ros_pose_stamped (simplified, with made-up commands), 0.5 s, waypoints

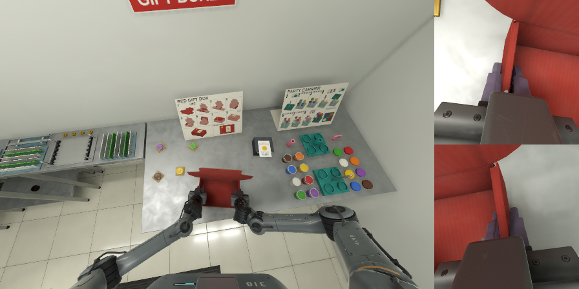R 318 -126 891, 56 -4 -83, -7 -100 0, 13. L 333 100 896, 56 -6 -83, -8 -100 2, 18. Base. Head 0 66. Camera 220 0 1807, 41 0 -91, 0 -100 0
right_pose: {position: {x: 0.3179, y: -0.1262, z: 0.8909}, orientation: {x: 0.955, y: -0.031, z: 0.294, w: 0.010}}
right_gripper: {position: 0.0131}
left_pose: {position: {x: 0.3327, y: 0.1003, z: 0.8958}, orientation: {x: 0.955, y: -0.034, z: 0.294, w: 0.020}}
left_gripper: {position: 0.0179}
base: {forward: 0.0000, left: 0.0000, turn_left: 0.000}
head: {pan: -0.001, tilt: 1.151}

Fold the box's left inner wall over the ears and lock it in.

right_pose: {position: {x: 0.3181, y: -0.1280, z: 0.8878}, orientation: {x: 0.951, y: -0.031, z: 0.306, w: 0.015}}
right_gripper: {position: 0.0042}
left_pose: {position: {x: 0.3317, y: 0.0998, z: 0.8944}, orientation: {x: 0.954, y: -0.036, z: 0.298, w: 0.019}}
left_gripper: {position: 0.0000}
base: {forward: 0.0001, left: -0.0002, turn_left: -0.001}
head: {pan: -0.011, tilt: 1.150}
